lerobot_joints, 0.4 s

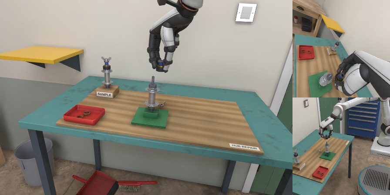R joints -31 13 97 1 39 -27, 593 371 230, 2 0 -100, 76 66 1, 27, tips 22 40 176, 34 88 178, 9 88 177, -14 61 79, -31 60 72. Torso joints 445. Base. Camera -74 291 401, 90 17 -41, 20 -98 4
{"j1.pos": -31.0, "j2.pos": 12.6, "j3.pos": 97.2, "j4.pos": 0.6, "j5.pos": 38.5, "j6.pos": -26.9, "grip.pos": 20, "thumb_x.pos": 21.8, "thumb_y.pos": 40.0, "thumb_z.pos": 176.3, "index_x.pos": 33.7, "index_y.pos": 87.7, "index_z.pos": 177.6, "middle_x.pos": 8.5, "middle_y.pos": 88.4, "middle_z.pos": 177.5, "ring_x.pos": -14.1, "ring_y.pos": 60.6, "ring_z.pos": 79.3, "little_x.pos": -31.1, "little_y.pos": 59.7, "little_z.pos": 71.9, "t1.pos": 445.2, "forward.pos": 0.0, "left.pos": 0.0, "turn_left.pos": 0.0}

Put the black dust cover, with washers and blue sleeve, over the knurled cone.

{"j1.pos": -33.8, "j2.pos": 13.4, "j3.pos": 97.6, "j4.pos": -1.2, "j5.pos": 36.9, "j6.pos": -22.4, "grip.pos": 9, "thumb_x.pos": 22.7, "thumb_y.pos": 51.3, "thumb_z.pos": 173.4, "index_x.pos": 32.7, "index_y.pos": 82.5, "index_z.pos": 176.0, "middle_x.pos": 8.8, "middle_y.pos": 83.4, "middle_z.pos": 175.7, "ring_x.pos": -14.3, "ring_y.pos": 60.7, "ring_z.pos": 79.2, "little_x.pos": -30.4, "little_y.pos": 59.3, "little_z.pos": 72.3, "t1.pos": 445.3, "forward.pos": -0.1, "left.pos": -0.1, "turn_left.pos": 0.0}
